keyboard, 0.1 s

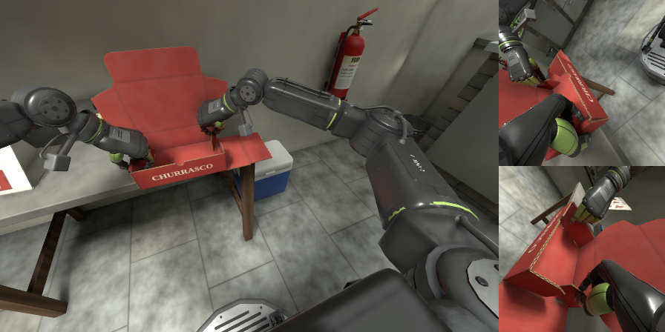R -119 361 499, -12 90 42, -99 -9 -9, 0, tips 15 41 123, 17 52 124, 6 45 63, -10 43 56, -22 41 51. L -306 373 357, -28 94 18, -92 -21 -34, 11, tips 15 -31 123, 15 -69 125, 6 -44 71, -10 -40 63, -22 -39 57. Base. Camera 424, 0 72 70, 100 0 0

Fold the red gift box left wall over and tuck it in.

L> x4
